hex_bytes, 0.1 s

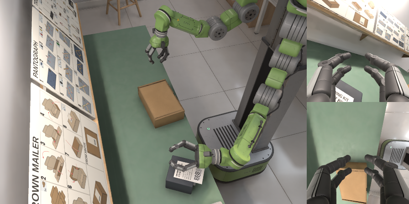R 1 965 1132, -16 99 -6, 92 17 35, 33, tips 18 -24 146, 18 24 146, -18 24 147, -18 -24 147. L 62 963 550, -100 -1 2, 2 -37 93, 32, tips 18 24 147, 18 -24 146, -18 -25 146, -18 25 146. Base. Camera 1919, -1 76 65, 100 1 0

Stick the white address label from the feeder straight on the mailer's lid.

7FC8017FE800800800BCF8008008008008008008008008008008008007FA7A37607CA7BD6A4BE0800800800800800800800800800800800800800800800
